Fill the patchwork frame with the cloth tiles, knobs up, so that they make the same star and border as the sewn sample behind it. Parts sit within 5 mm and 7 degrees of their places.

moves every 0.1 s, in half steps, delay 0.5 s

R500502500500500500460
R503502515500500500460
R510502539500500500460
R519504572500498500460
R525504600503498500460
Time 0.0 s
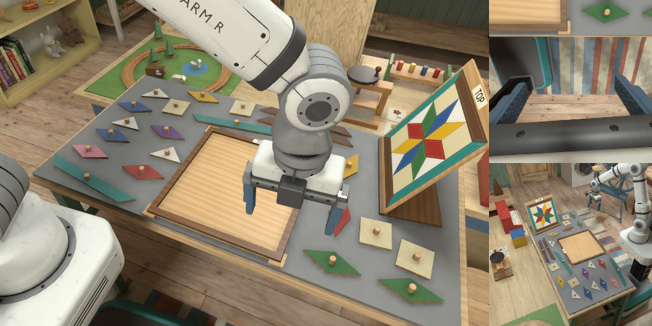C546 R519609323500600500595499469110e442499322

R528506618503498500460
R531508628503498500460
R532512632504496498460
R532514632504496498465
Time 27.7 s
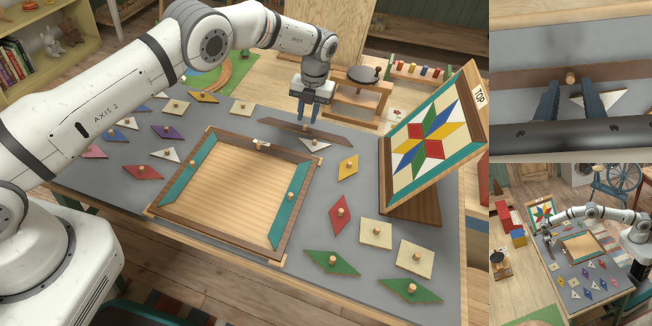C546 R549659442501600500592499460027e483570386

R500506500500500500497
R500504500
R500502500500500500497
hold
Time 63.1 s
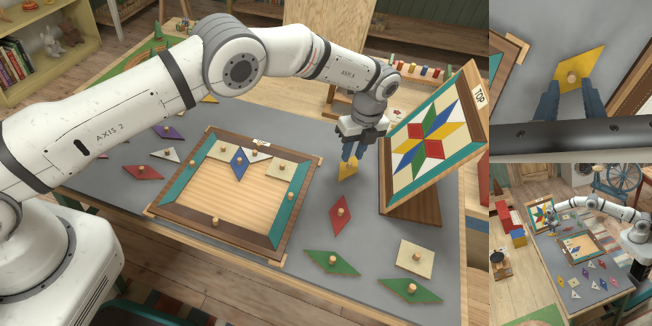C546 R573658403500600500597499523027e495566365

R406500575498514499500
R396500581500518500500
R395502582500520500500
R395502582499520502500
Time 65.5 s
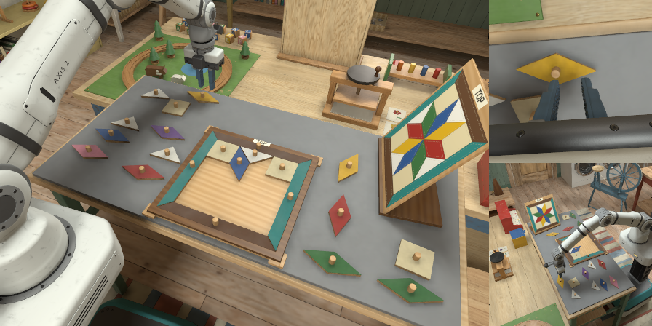C546 R471656484501600500591499459027e442553408

hold
hold
R501514498500500500497
R501526498
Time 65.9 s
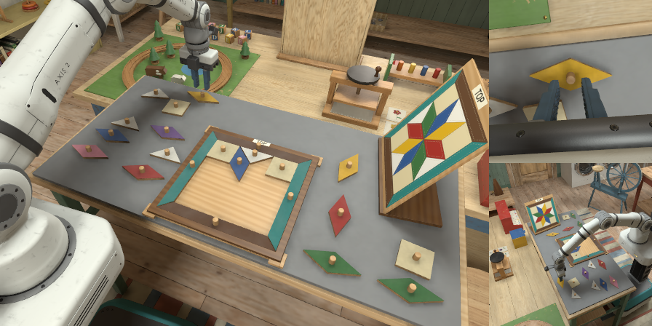C546 R470658485501600500591499458027e441555409

R498532499
R498528499500500500497
R498522499
R500516500500500500497
R502512501
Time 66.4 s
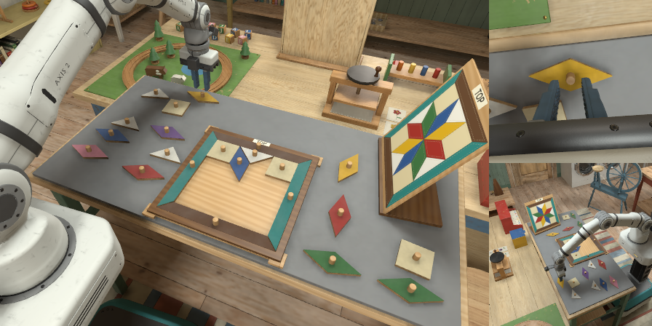C546 R471661484501600500591499458024e442556409

R500508500500500500497
hold
R500502500500500500497
R500500500
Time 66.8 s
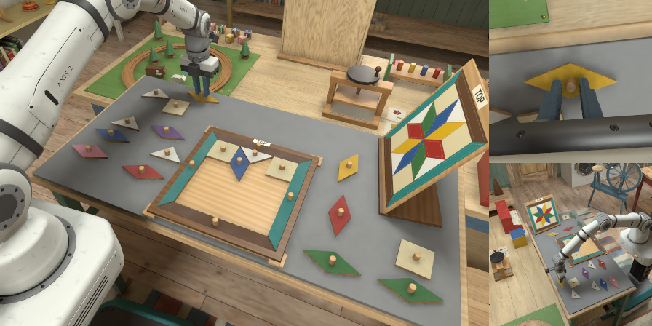C546 R470664484501600500591499458018e442559410

R500502500500500500497
hold
R500492500500500500494
R500472500500500500494
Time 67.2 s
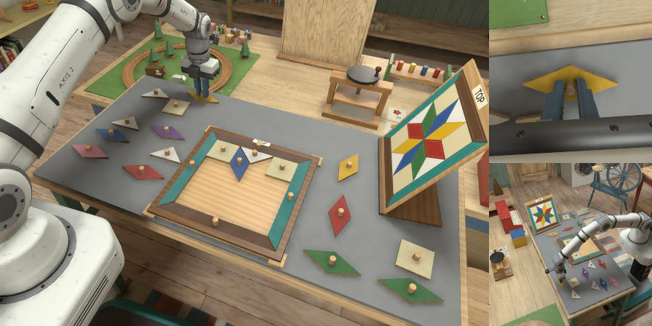C546 R470665484501600500591499458013e442559410

R507450485502496501494
R519436461500490500500
R534442432500478500500
R547468404500466500500
R556492386500456500500
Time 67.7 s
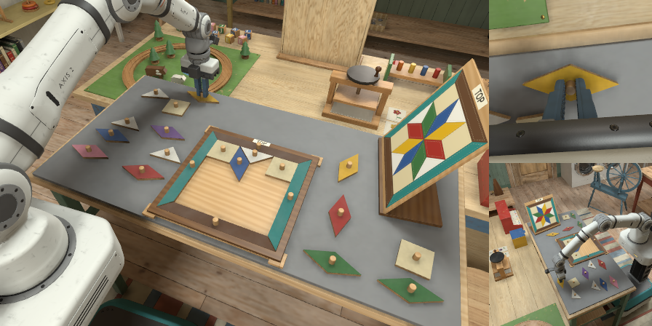C546 R470663485501600500591499458012e442558410

R560500379498448499500
R558500380498442499500
R558502380498440499500
R560502381498438499500
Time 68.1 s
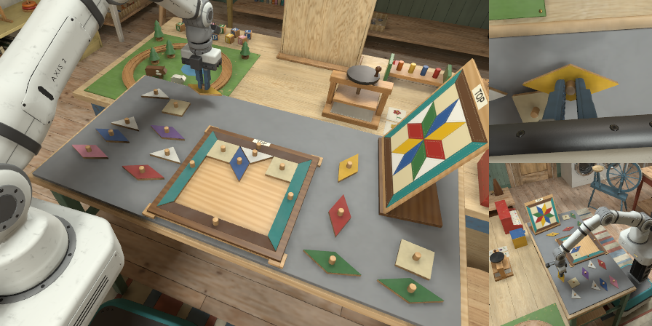C546 R476652472500600501596500472012e444544401

R560502381497436500500
R560502381497438500500
R560502381500440500500
R557502382500446500500
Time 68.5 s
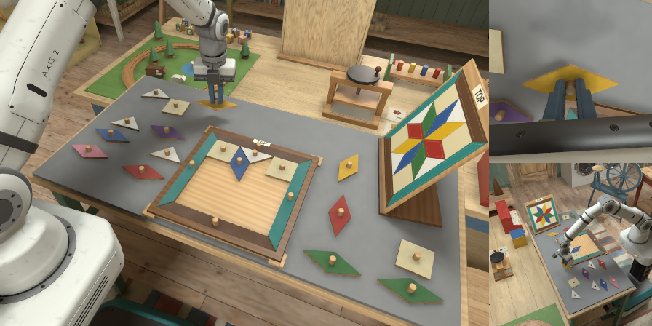C546 R488652448501600501599499510012e451533389

R555504385498452499500
R549514401498460499500
R539532423498470499500
R523542452500482500500
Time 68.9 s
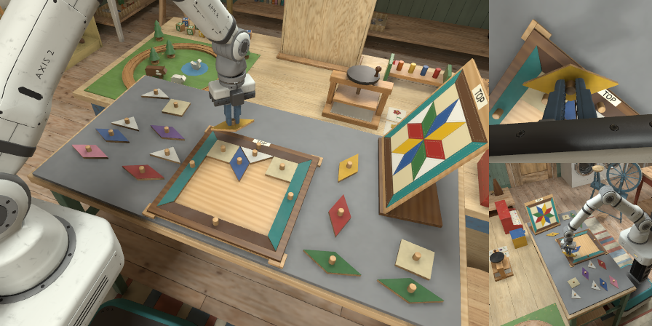C546 R501652424500600500586500551012e458526377

R510542478
R504528495
R500514500498500499500
R500504503
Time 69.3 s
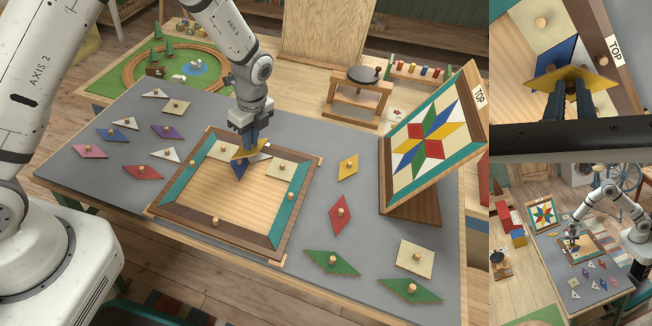C546 R511655404501600500568499573012e465525368

hold
hold
R500506500
R500508500
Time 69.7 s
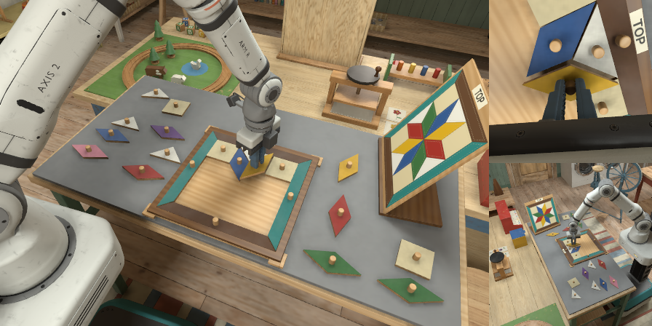C546 R512661401501600500566500575012e469528368

R500512500
R500514500
R500514500
R500510503
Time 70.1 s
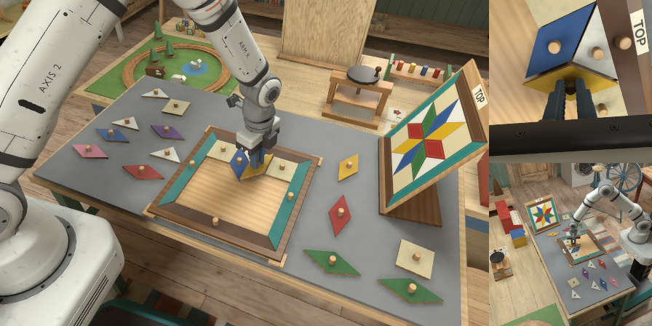C546 R512661401501600500566500575012e469528368

R500506503
hold
hold
hold
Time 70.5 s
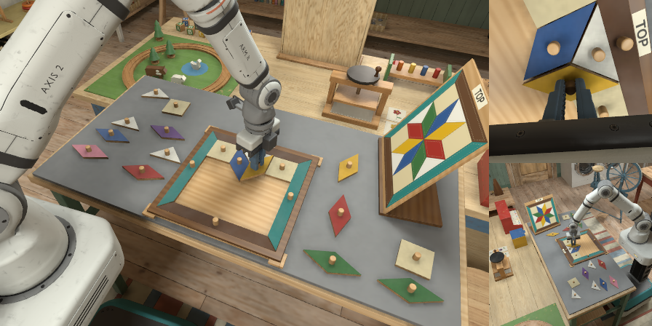C546 R512663401501600500566500575012e470529369

R500500500500500500515
hold
R500498500
R500494500
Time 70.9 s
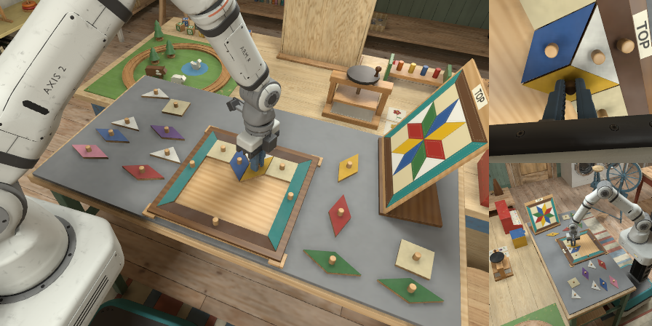C546 R512664402501600500566500575012e470530370

R501480498
R507468495500502500500
R533462475500506500500
R565466452502508501500
R591480432502512501500
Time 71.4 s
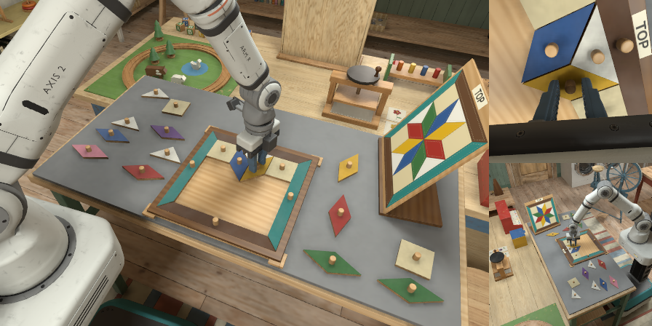C546 R512662402501600500566500575027e469529369

R601494422500514500500
R605502421500516500500
R605504421500516500500
R604504422500516500500
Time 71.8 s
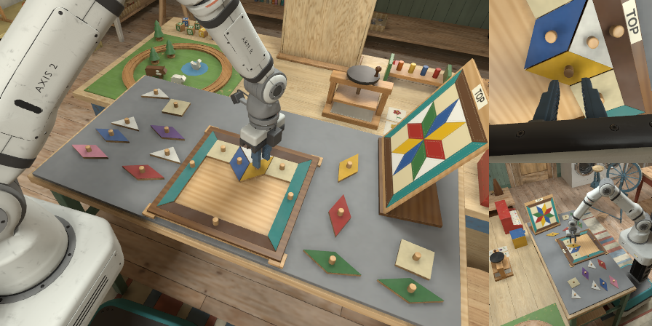C546 R518656397501600500568500573027e470526364

R599502426498514499500
R586504436498512499500
R567510449500508500500
R542516467501506498500
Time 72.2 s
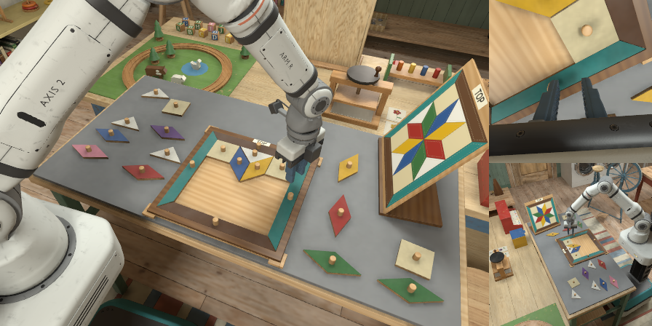C546 R539655381500600500575500566027e480531354

R523518485
R508514493
hold
hold
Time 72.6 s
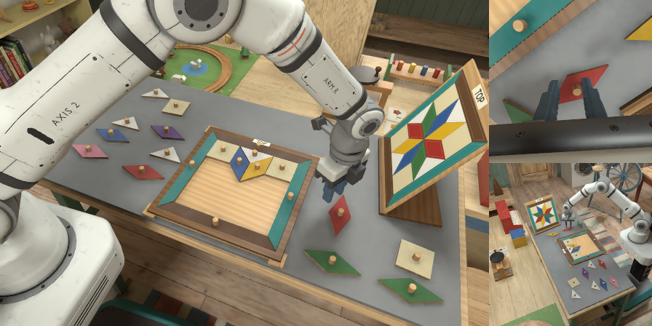C546 R557655368500600500581500559027e489538347

hold
hold
R499514502500500500497
R500528503
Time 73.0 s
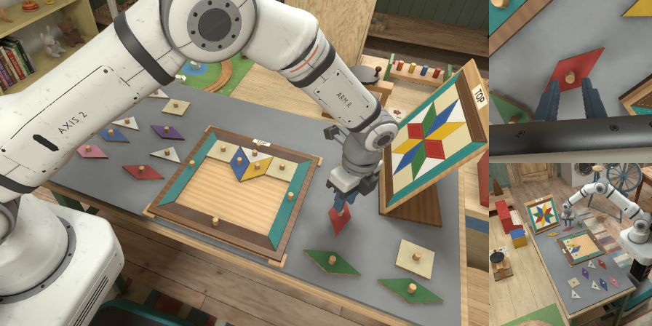C546 R560658365501600500582499558027e491541346

R500534503
R500528500499500502497
R498520499
R500516500500500500497
R500512500
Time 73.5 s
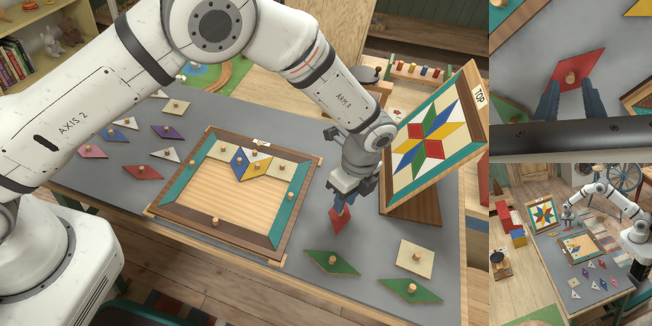C546 R560660366501600500581499558025e492542346

R500508500500500500497
hold
R500502500500500500497
hold
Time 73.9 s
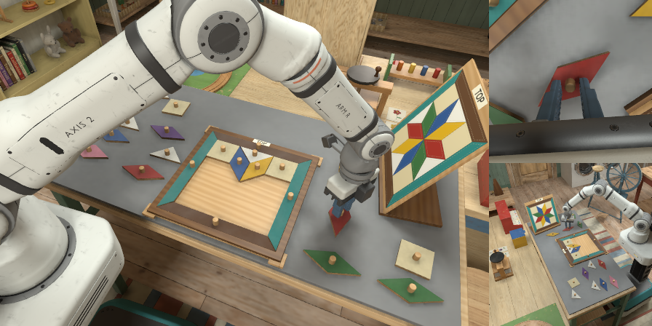C546 R560664366500600500581500558019e493545347

R501500498501500498497
hold
R500502500500500500497
R499492502499500502494
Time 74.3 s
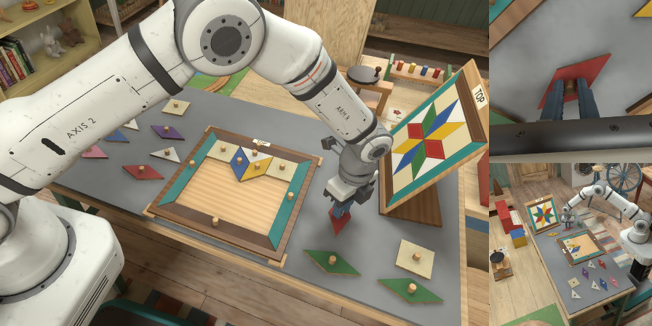C546 R560665366500600500581500558013e493546347

R500472500500500500494
R487450507500508500494
R458436520500524500500
R429444540500548500500
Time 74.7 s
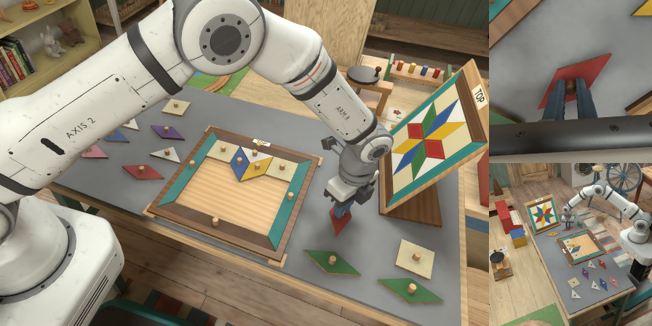C546 R560665366501600500581499558013e493545347

R407470551500570500500
R400494553499586502500
R402502552500590503500
R403502553502590501500
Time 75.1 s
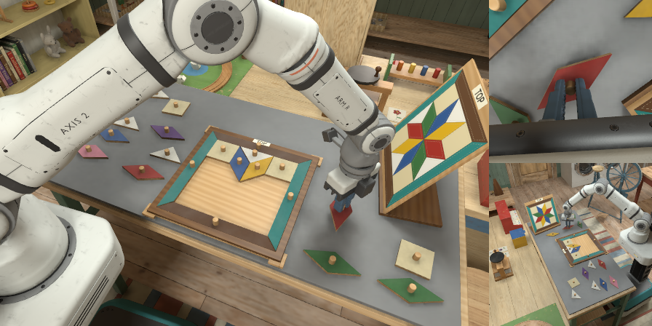C546 R557656367501600500585499552012e489538347

R400504553502588501500
R409514549500580500500
R423530541500562500500
R447540527502540501500
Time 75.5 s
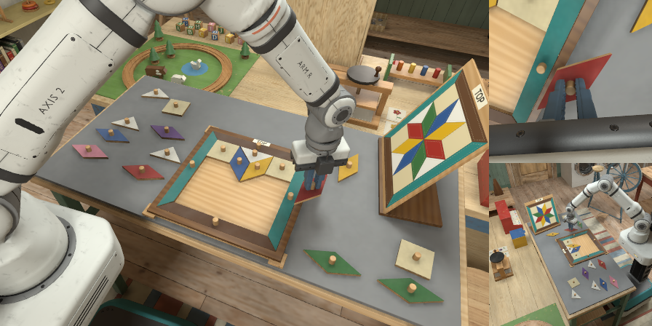C546 R538652378501600500600499500012e478528352

R476540514
R495530503502506501500
hold
hold
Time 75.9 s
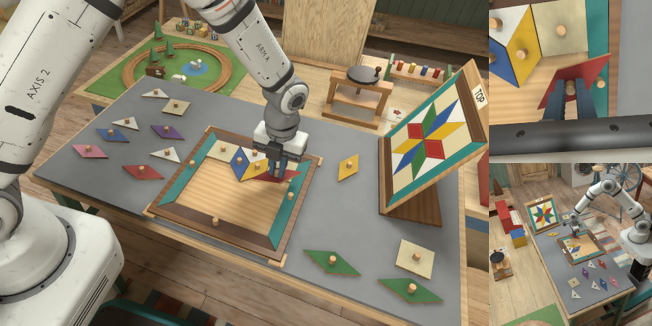C546 R519655388502600500586499448012e470524359

hold
R500506500
R500510500
R500514500
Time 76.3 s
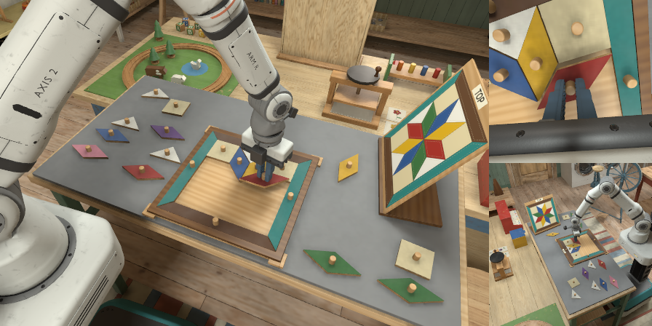C546 R516661389501600501581500441012e472526361

R502514501
R503514503
R505510504
hold
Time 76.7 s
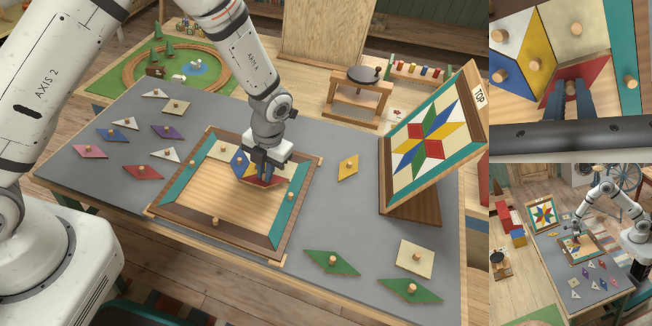C546 R516662389501600501581500441012e472527362

hold
hold
R500502500500500500515
R500500500
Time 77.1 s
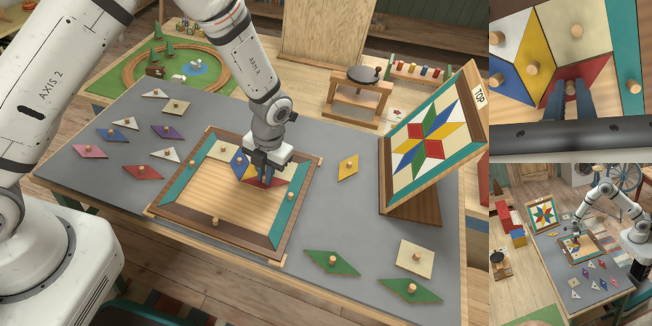C546 R517664390501600501581500441012e473528363

R500498500
R500494500
R499480502
R495466506
R471460533
R444468563
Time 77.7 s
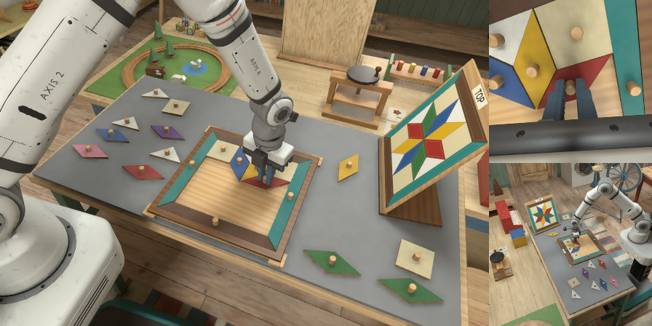C546 R517663390501600501581500441022e473528363

R423482589
R414496597
R411502600
R411502603
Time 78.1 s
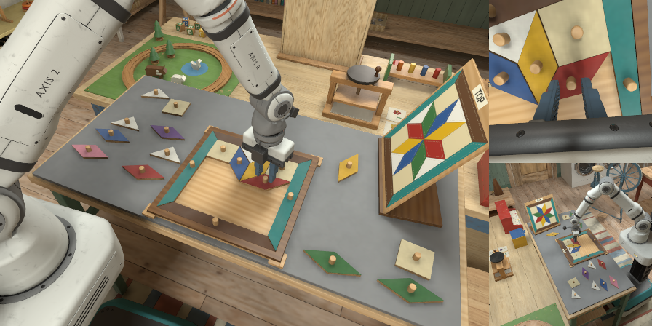C546 R515657392501600501581500441027e469524362

R411502603499502502500
R411502603
R411502603
R411502600
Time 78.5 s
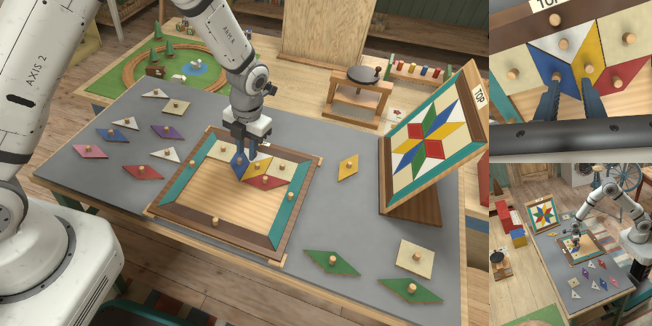C546 R501655409501600500581499441027e459523372

R411502600
R413502602
R411504603
R411502603502502501500
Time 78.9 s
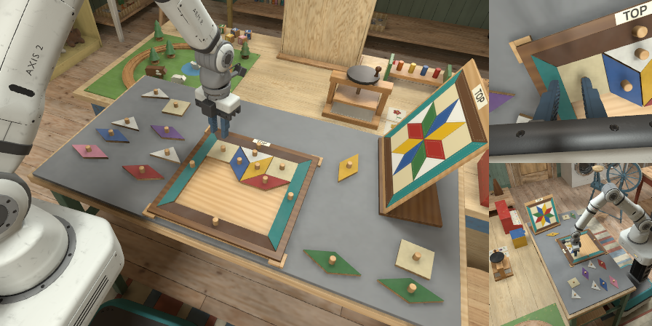C546 R483655430501600500581499441027e448525383

R411502600
R411502600
R414502600
R418502595
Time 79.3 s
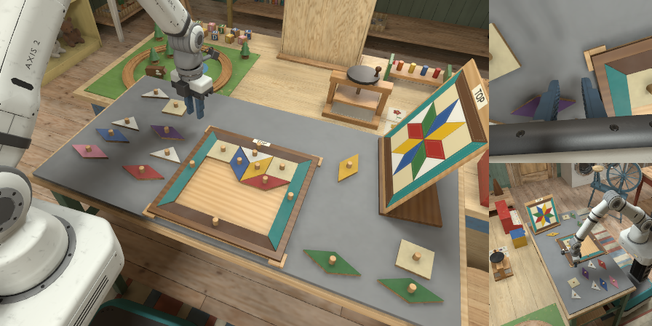C546 R465655450501600500581499441027e438530394

R429506581
R442508566
R463514542
R482518522
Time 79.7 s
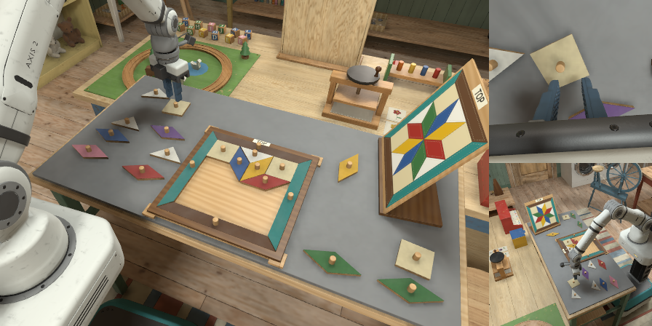C546 R446655471500600500580500440027e428539404

R495516506
hold
hold
hold
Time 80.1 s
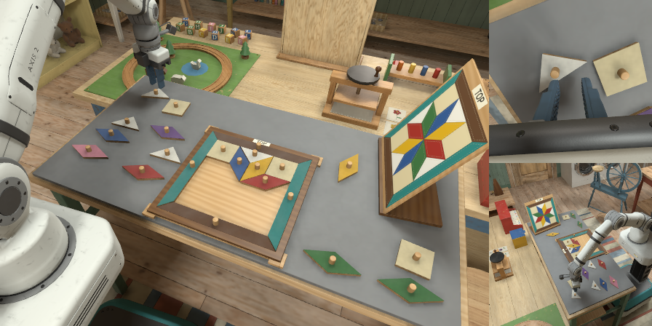C546 R432656487500600500580500440027e421548410

hold
R500514500500500500497
R497526500
R497534500
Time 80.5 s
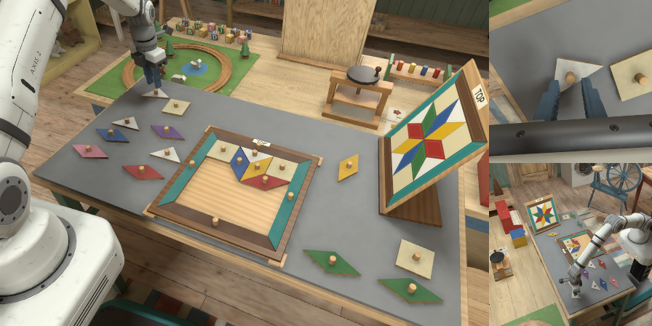C546 R431658488500600500580500440027e421549411

R500528500500500500497
R500522500
R500516500501500498497
R500512500
R501506498500500500497
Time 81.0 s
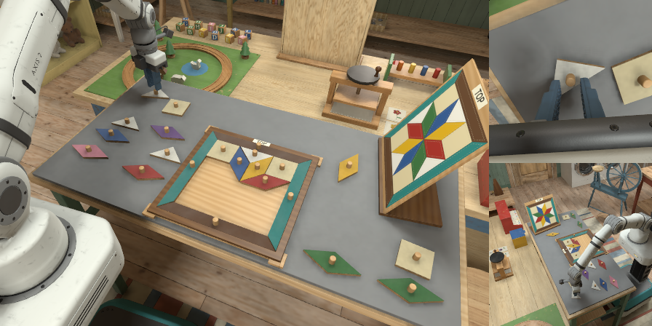C546 R431662488500600500580500440024e421552412

R501504498
R500502500500502500497
hold
R498502499500500500497
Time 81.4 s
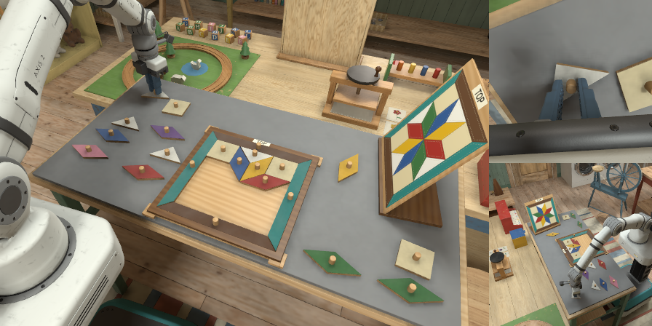C546 R431665489501600501580500440015e421554413

hold
R500502500
R500490500500500500494
R500470500500500500494
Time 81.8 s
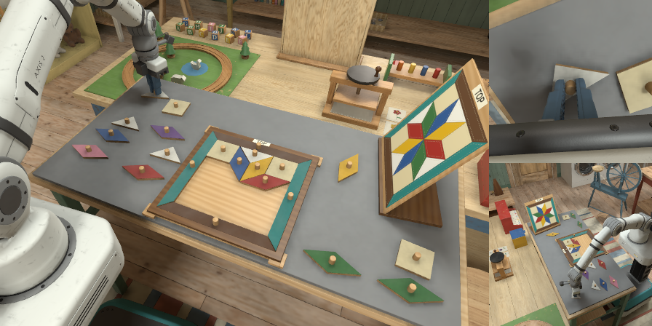C546 R431665488501600500580500439013e421554413

R511448486500498500494
R531436461500492500500
R557444433500484500500
R577470411500478500500
R587494398500472500500
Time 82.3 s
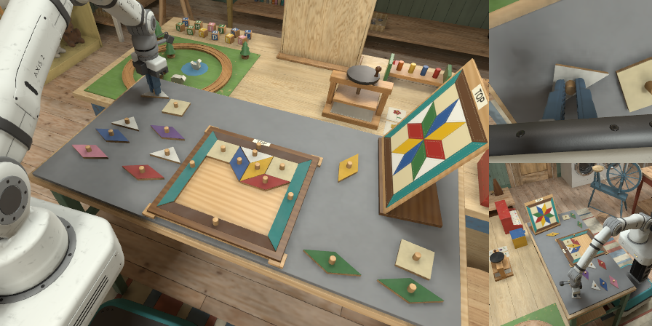C546 R431661488501600500580500440012e421552412

R591502394500468500500
R590500392498464499500
R590500392498462499500
R590502392498460499500
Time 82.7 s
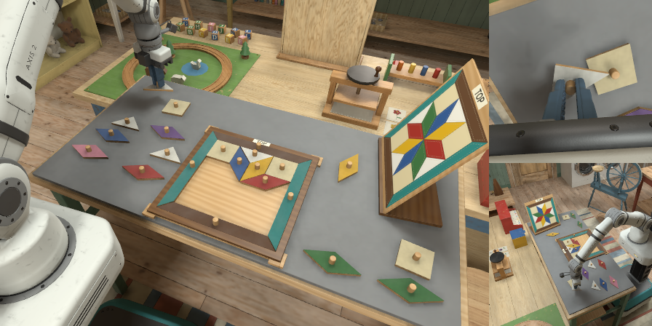C546 R443652474500600501586500450012e426538404

R591504394498458499500
R590502392498456499500
R590502392498456499500
R591500394500456500500
